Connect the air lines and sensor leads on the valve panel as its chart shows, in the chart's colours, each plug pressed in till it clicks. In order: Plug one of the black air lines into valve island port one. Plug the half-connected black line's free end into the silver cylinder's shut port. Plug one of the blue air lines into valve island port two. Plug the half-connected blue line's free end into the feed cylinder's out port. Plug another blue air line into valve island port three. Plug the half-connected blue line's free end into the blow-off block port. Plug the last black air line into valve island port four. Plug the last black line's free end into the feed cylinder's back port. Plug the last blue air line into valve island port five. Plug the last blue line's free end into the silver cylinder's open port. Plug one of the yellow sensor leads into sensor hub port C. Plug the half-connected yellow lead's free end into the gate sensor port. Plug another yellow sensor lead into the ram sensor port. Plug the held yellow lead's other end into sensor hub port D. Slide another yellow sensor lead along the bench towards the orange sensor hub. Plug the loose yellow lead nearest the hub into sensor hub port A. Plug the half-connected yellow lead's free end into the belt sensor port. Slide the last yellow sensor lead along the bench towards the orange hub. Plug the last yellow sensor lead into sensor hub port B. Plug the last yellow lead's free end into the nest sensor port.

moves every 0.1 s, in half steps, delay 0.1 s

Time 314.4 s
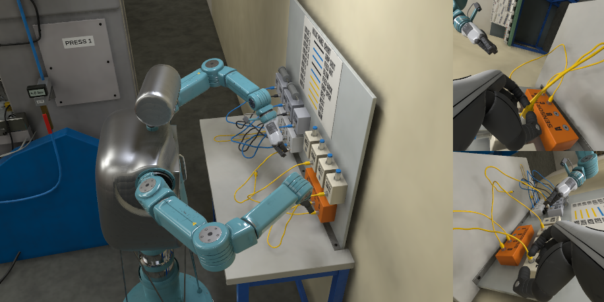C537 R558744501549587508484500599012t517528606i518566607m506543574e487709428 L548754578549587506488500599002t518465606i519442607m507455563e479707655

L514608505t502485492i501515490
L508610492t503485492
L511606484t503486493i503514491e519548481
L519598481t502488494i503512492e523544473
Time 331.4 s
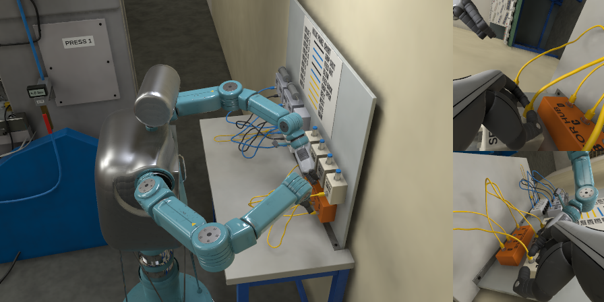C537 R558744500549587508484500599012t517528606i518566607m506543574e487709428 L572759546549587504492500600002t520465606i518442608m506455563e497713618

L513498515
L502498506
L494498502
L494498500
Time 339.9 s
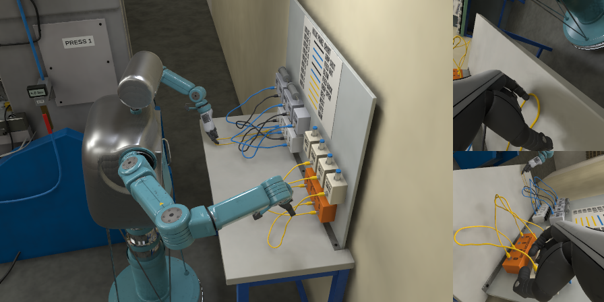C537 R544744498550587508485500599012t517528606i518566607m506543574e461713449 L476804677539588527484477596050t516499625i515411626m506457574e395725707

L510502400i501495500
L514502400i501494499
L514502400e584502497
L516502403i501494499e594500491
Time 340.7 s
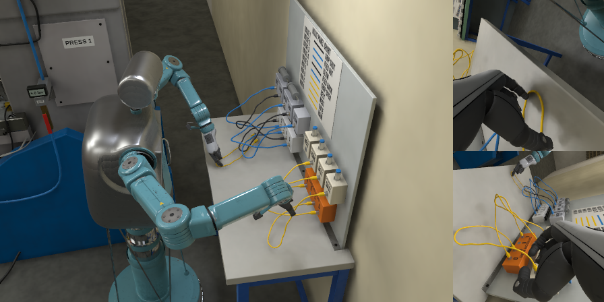C537 R544744498549587508485500599012t517528606i518566607m506543574e462713449 L482804637539588527485478596051t516499625i515408625m506457574e426727705

L528502405
L530504405
L528504405e595520431
L524502403
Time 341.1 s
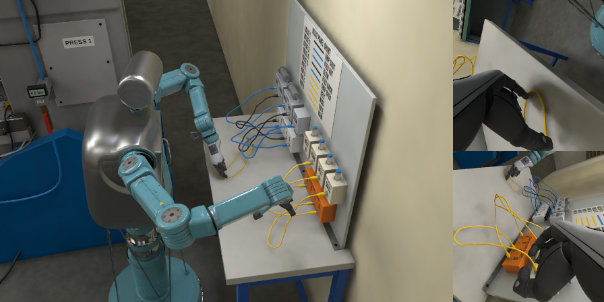C537 R544744498549587508485500599012t517528606i518566607m506543574e462713449 L488804617539588526485478596051t516499625i515408626m506457574e446732695

L520502403
L516504403i501496499
L514504402
L512502400
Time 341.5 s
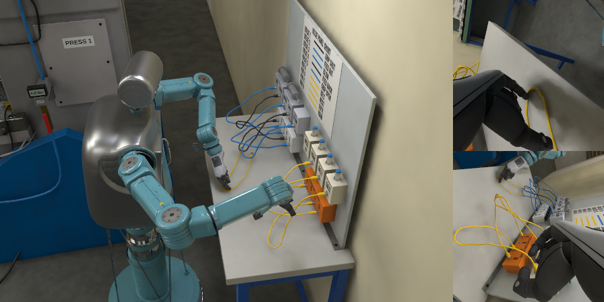C537 R544744498549587508485500599012t517528606i518566607m506543574e462713449 L491804597539588526485478596051t516499625i515409626m506457574e462736679

L512502400e552514406
L512502400e546510404
L512502402i502495499e536510403
L510502402e528512403
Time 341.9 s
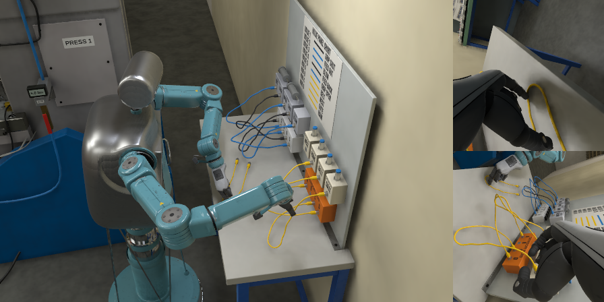C537 R544744498549587508485500599012t517528606i518566607m506543574e462713449 L494804577539588526485478596052t516499625i515408625m506457574e473740660

L510502400e522510403
L512504400
L512504402i501496500e504522404
L509502406e489542412
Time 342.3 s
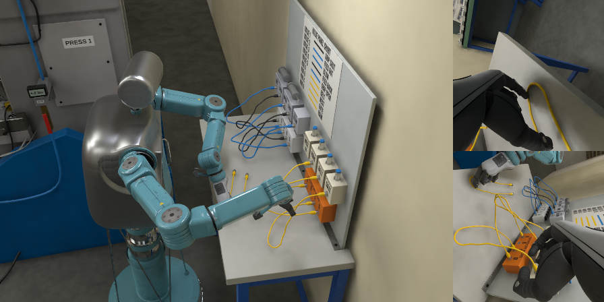C537 R544744498549587508485500599012t517528606i518566607m506543574e462713449 L496804556539588527485478596052t516499625i516408625m506457574e477742640

L507496422i500495500e483546427
L506486448e486532449
L505464480i500499500e497504480
L502444502i499503500
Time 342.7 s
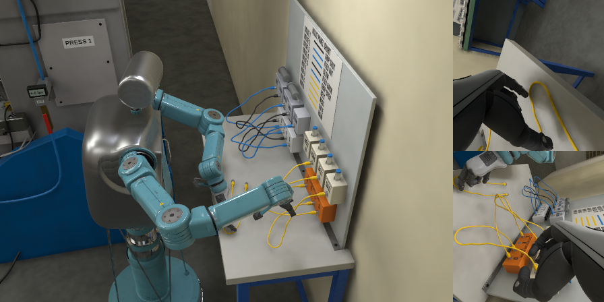C537 R544744498549587508485500599012t517528606i518566607m506543574e462713449 L497802542538588527485477596054t516499625i516404625m506457574e475749625

L502428508i499504500
L500426504
L500450500
L500480500
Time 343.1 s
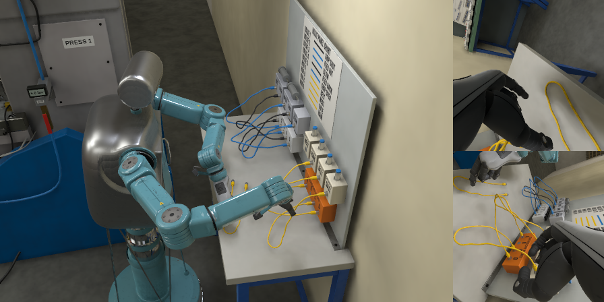C537 R544744498549587508485500599012t517528606i518566607m506543574e462713449 L497788543539588526485478596052t516499625i515407625m506457574e477744626

hold
hold
hold
L497502520496484498500t499497499i500508493
L497502540492466494500t500494495i501513484
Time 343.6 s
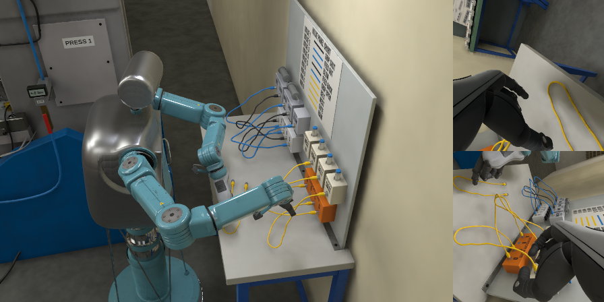C537 R544744498549587508485500599012t517528606i518566607m506543574e462713449 L497787543539588527485477596052t516499625i515407625m506457574e477743625

L494502556488452492500t500490488i501512484
L492502564488444490500t500489483i501510490
L491502568488442490500t500491487i501510497
L493502568488442490500t501489493i501506499
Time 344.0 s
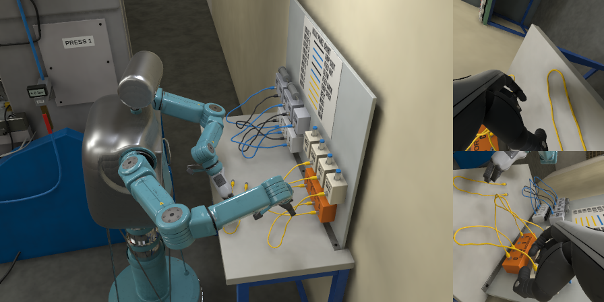C537 R544744498549587508485500599012t517528606i518566607m506543574e462713449 L496787554534588532455486588032t516487613i516424608m506457574e476747632

L495504570490440490500t502490498i501505500e491520524
L499504572492440492500t501494500i500501500e491518520
L503506574496440494500t500499499i501504499m500500499e491520518
L507506576498440494500t499504499i500502500m500500501e489520518
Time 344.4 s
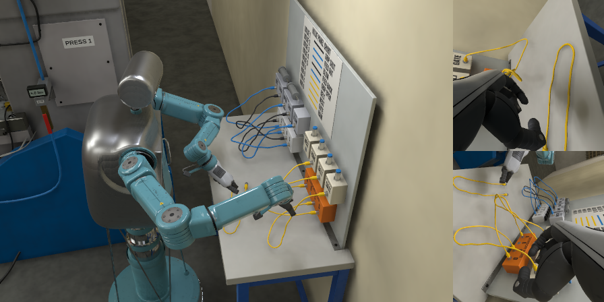C537 R544744498549587508485500599012t517528606i518566607m506543574e462713449 L494788569526589537422497562017t517476607i517431608m506457574e474751638

L511508580500440496500t500498500i500502501m500500501e501488520
L513510583502440498500e521438523
L517516583504440500500i500501500e527418523
L517526577502444500500t500498499i500503499e517438519
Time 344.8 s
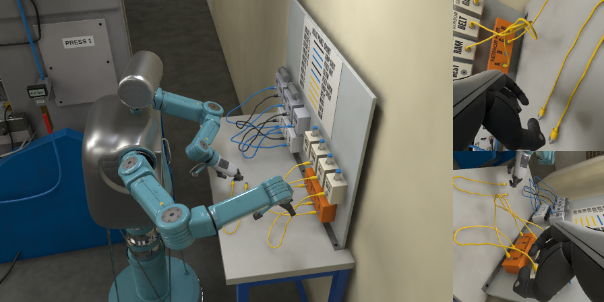C537 R544744498550587508485500599012t517528606i518566607m506543574e462713449 L496790586511589544403500524015t517475607i517433608m506457574e475748643

L510548550502462500500t501493497i502509496m500500497e508468508
L503562522t500500499i500501500m500499500e502494496
L500544502t500500501i499497501m500500501e500506494
L500518498e498506498
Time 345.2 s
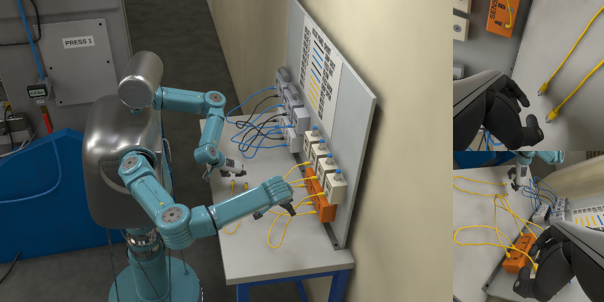C537 R544744498550587508485500599012t517528606i518566607m506543574e462713449 L497799597498588547400500497008t517471605i518439606m506457573e477740645

hold
hold
hold
hold
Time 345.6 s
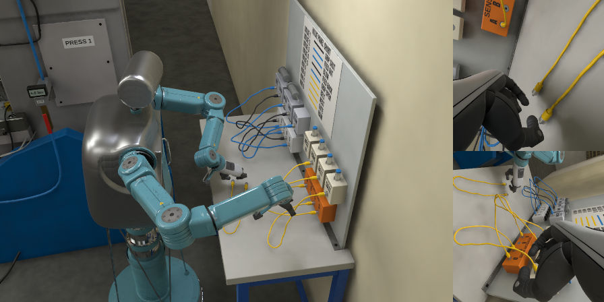C537 R544744498549587508485500599012t517528606i518566607m506543574e462713449 L497801597498588547400500497011t517472606i517434608m506457575e477741645

L498510502508504500500
L496522506516510499500
L496532506522514499500
L496534504520514501500
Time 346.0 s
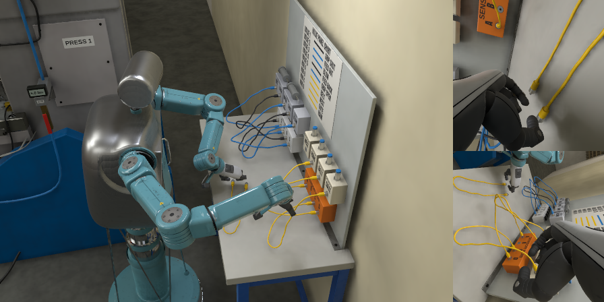C537 R544744498549587508485500599012t517528606i518566607m506543574e462713449 L497804598501585553400500501011t517472606i517434608m506457575e477742643

L498534504514508501500
L498534502
L498522502502502500500
L500508500
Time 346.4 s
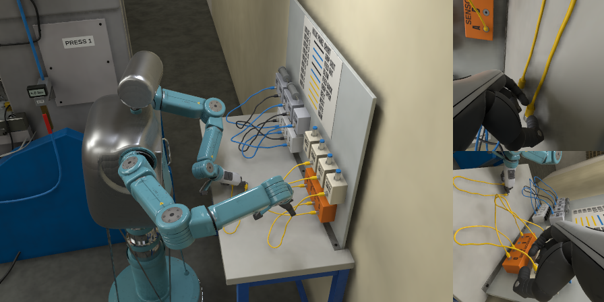C537 R544744498549587508485500599012t517528606i518566607m506543574e462713449 L497811599504580560400500506011t517472606i517434608m506457575e477745639

L500502500500500500500
Lt501497500i500502500
Lt501495500i501505500
hold
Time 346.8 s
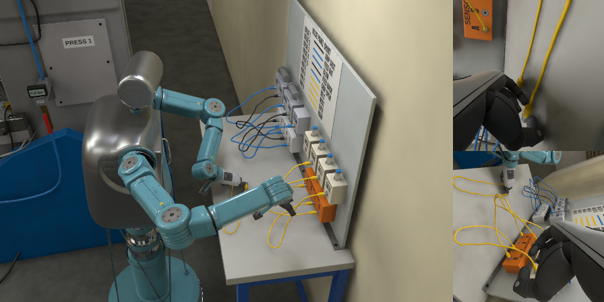C537 R544744498549587508485500599012t517528606i518566607m506543574e462713449 L497811599504579561400500507010t517471606i517435607m506457575e476745639

Li500505500
Li500504500
Lt500499500i500504500
Lt500498500i500502500
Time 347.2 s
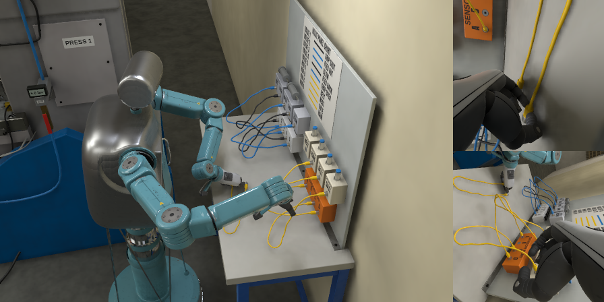C537 R544744498549587508485500599012t517528606i518566607m506543574e462713449 L497811599504580561400500507004t517467606i518440607m506457574e476745639

Lt501499499i501503499m500500499
Lt502492495i502509495m500500497
Lt502485492i503514492
L500498498t502484491i503515491m500500497
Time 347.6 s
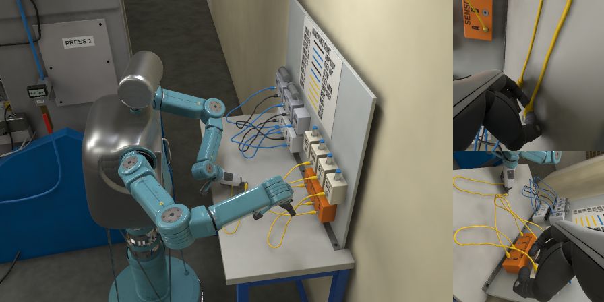C537 R544744498549587508485500599012t517528606i518566607m506543574e462713449 L497811599504580561400500507002t518466605i519441607m506457572e476745639

L500478496t502483491i504516491m500500497e506484498
L500456492t501484492i503515492m500500497e510472498
L498442490t501488494i503512494m500500497e510466496
L498444490t500492496i501508496m500500497e510462494
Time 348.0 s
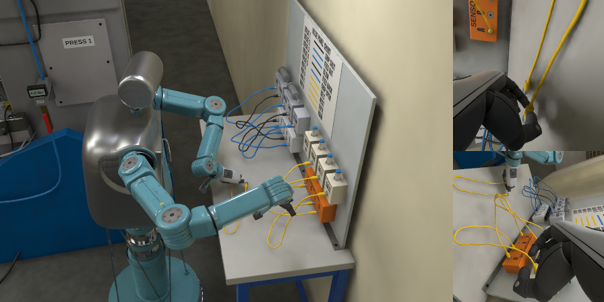C537 R544744498549587508485500599012t517528606i518566607m506543574e462713449 L497805598504580560400500507002t518466606i519442608m506457569e477743639

L498464494m500500497e506472494
L500486498t501493497m500500497e504484498
Lm500500497e500498500
hold
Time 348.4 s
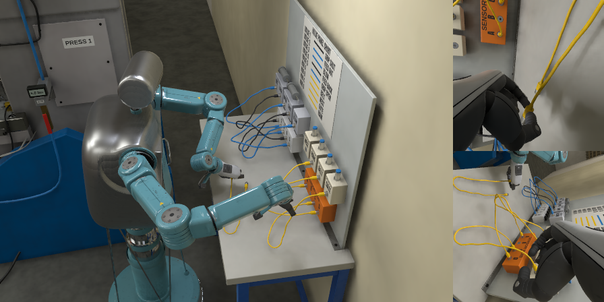C537 R544744498549587508485500599012t517528606i518566607m506543574e462713449 L496799597504580560400500507002t517466606i518442608m506457565e479737638

Lm500499499
R489502514 L512488500e504480500
R474502541 L532466501e508452500
R458502566498500502500 L550442504e508438506
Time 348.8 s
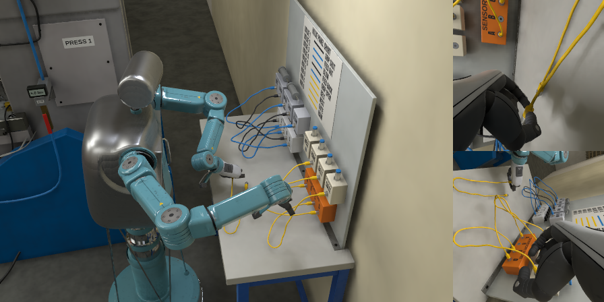C537 R543744500549587508485500599012t517528606i518566607m506543574e461713449 L498797597504580561400500507002t517466606i518442608m506456563e479736638

R445502584 L562428504500502500500e505438514
R441502592500500502500 L568420505498510500500e501440522
R440502594 L568418503498520500500e497438532
R438502594502498502500 L560420502496534502500
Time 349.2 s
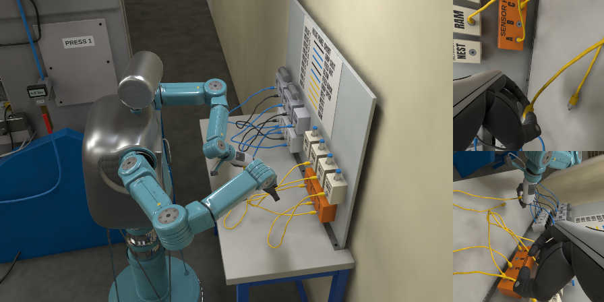C537 R533745515549587506485501599012t517528606i518566607m506543574e460712448 L509784597505580560400500509002t517466606i518442608m506456563e480723641

R438502594500498504500 L550428500494548504500t502491495i502509494m500499499
R443502588 L542436500494556502500t502489494i503511493e479468577
R449502578 L538442499492560502500t502487493i503513492
R464502555502500502500 L530448497492560504500t502486492i502514491
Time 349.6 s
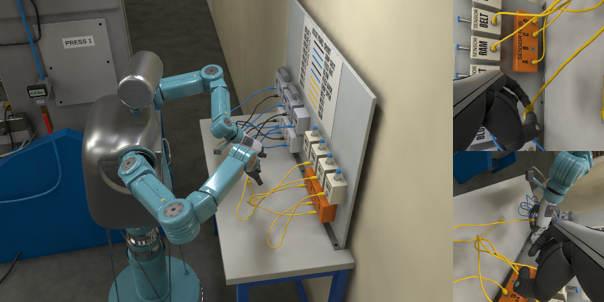C537 R520745536547588506485501599012t517528606i518566607m506543574e463709450 L522767597524582552410499544002t518465605i521442608m506455563e477713652

R483500525 L522452495494560504500t502484492i501515490
R496500506 L510458492494560504500t502483491i504516490
L498464490494560504500
L488470488496560506500
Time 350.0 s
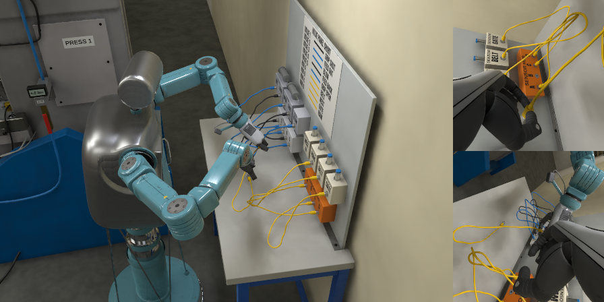C537 R516745541546588507485500599012t517528606i518566607m506543574e466708452 L526758595540585533437499578002t518465606i518442607m506455562e472710666

L479476483496562506500e477492535
L467474475496556506500e481486525
L451468466498548506500
L441462460498534506500
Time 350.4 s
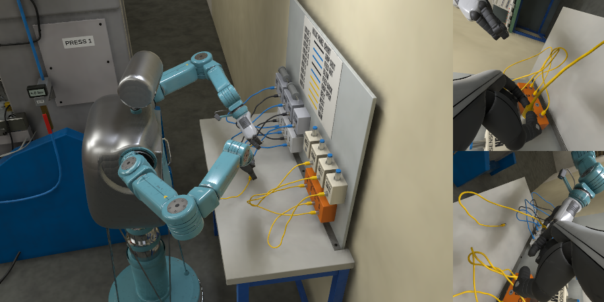C537 R516745541546588507485500599012t517528606i518566607m506543574e466708452 L521752590547587513474500597002t518465606i518442608m506455562e467708673

L440462458
L453472468500504502500t501485492i503515490
L477486485t500490495i502511493
Lt500493497i502509495m500500499
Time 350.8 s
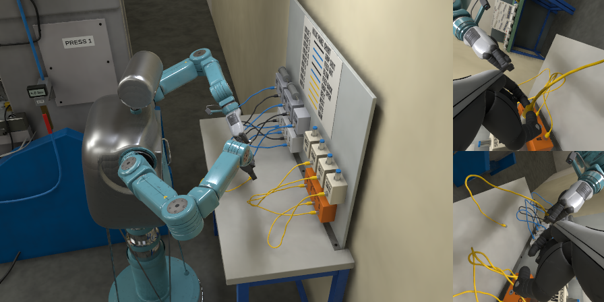C537 R516745541546588507485500599012t517528606i518566607m506543574e466708452 L510745582547588507485500599002t518465606i519442608m506455562e467704672

Lt500494497i502508495
hold
Lm500500501
B503494500
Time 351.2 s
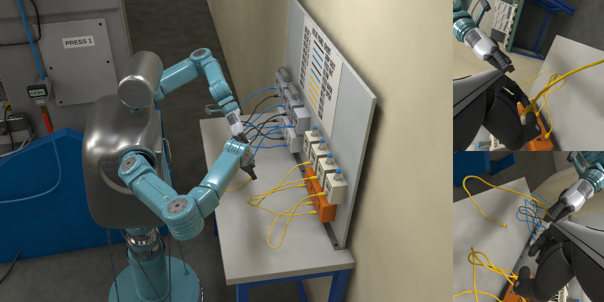C537 R516745541546588507485500599012t517528606i518566607m506543574e466708452 L510745582546588507485500599002t518466606i519442607m506455562e467704672

B508483500
B515469500
L504502492 B521458501
B523453501
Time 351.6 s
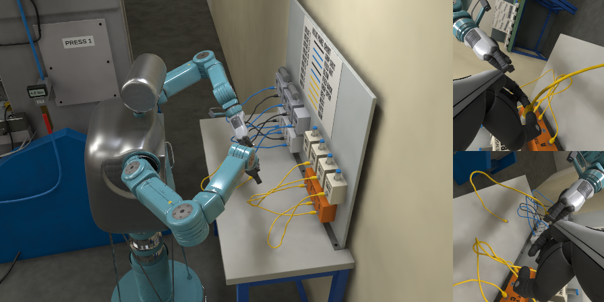C537 R522745533547588507485500599012t517528606i518566607m506543574e470708446 L516745574546588507485500599002t518466606i519442607m506455563e471704666

B523454501
B519461500
R498500502 B513472500
B506487500
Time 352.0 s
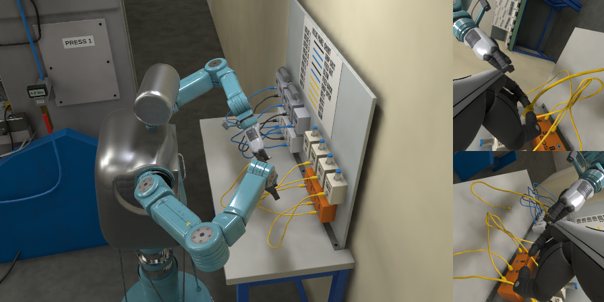C537 R535745515546588507485500599012t517528606i518566607m506543574e483708428 L528745556546588507485500599002t518466606i519442607m506455563e483704648

hold
hold
hold
hold
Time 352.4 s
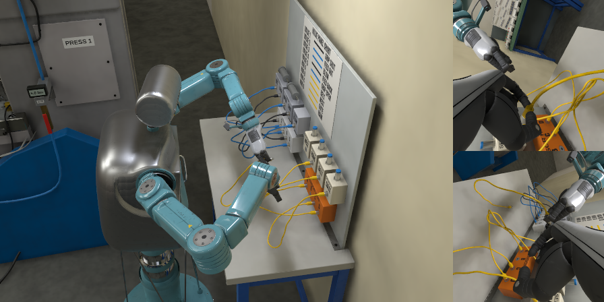C537 R535745515546588507485500599012t517528606i518566607m506543574e485708425 L529745556546588507485500599002t518466606i519442607m506455563e485704645

hold
hold
hold
hold
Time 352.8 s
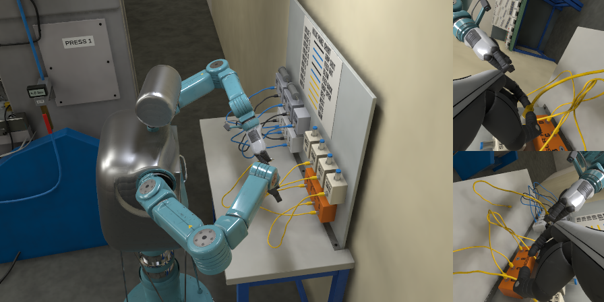C537 R535745514546588507485500599012t517528606i518566607m506543574e485708425 L529745556546588507485500599002t518466606i519442607m506455563e485704645

hold
L521504525
L546508550500502502500
L566512568500502504500
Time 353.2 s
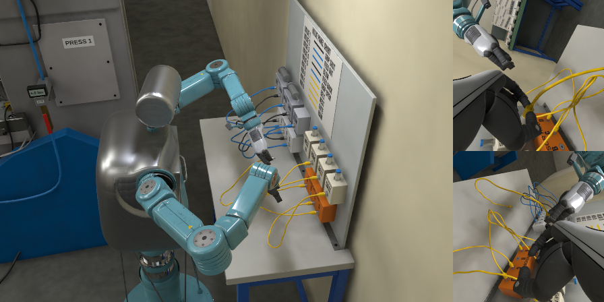C537 R535745514546588507485500599012t517528606i518566607m506543574e485708425 L532746558546588507485500599002t518466606i519442607m506455563e485704646

L571514575500502504500t501493497
L569528577500502502500t502491496i502510494
L563546570500502502500t502489495i502512493
L544574548500502502500t502487494i502513492e498542510
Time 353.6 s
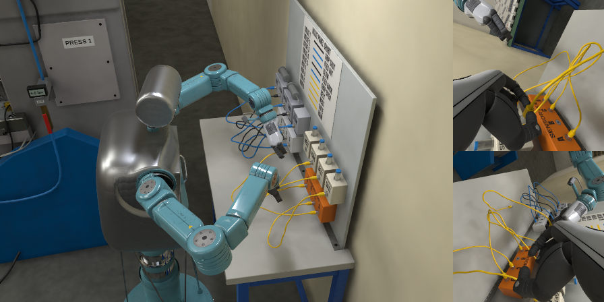C537 R535745514546588507485500599012t517528606i518566607m506543574e485708425 L546751573544590506487500599002t518466606i520442607m506455563e482711652

L525594523t501485493i501515490e500546506
L512604498t502483491i503516489e506546496
L509604480t501487494i503513492e515546483
L514596456t501491496i502510494m500500499e525542465
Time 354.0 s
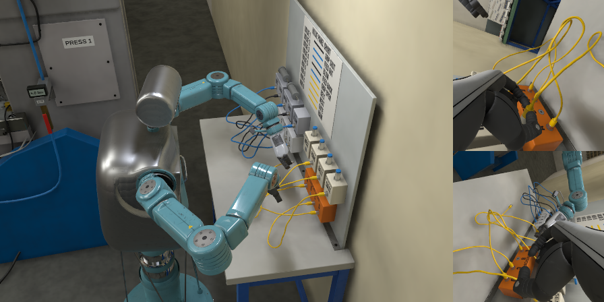C537 R535745514546588507485500599012t517528606i518566607m506543574e485708425 L551770577543590506487500599002t518466606i518443607m506455563e482720653

L520586439t501489495i503511493
L526574435t501487494i503513492
L532564445t501484491i500515491m500500501
L541550470t502482490i499516490
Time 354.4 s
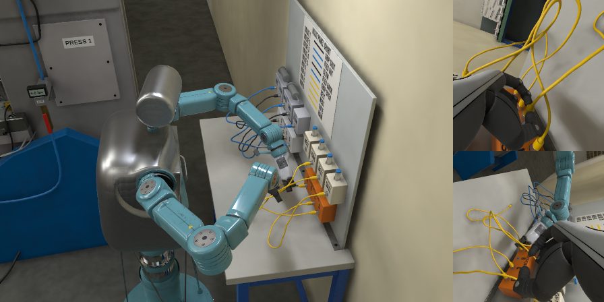C537 R535745514546588507485500599012t517528606i518566607m506543574e485708425 L556787566543590506487500599001t517465606i521442608m506455562e489729643

L546534492i503517489
L534516501
hold
Lt503484491i503516490
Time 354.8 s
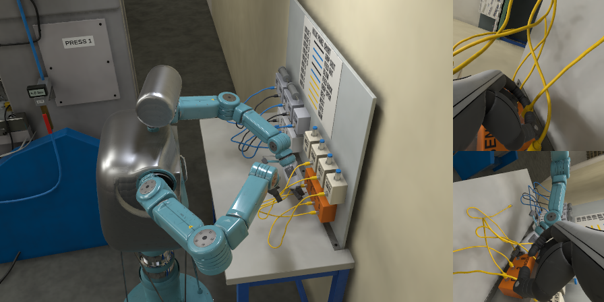C537 R535745514546588507485500599012t517528606i518566607m506543574e485708425 L563793563543590506487500599001t516465605i518442608m506455563e492735634

Lt503488494i503513493m500500499
Lt502492497i501509496
hold
Li502509495
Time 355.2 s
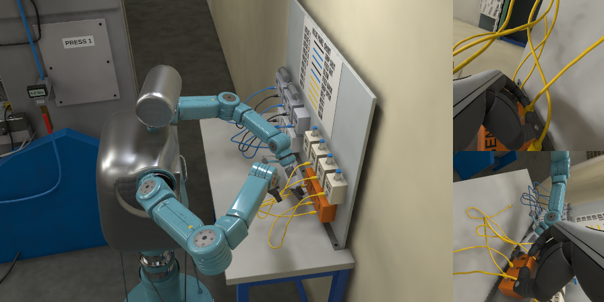C537 R535745514546588507485500599012t517528606i518566607m506543574e485708425 L563793563543590506487500599002t517465606i518442609m506455562e492735634

hold
hold
hold
L506504494500498500500
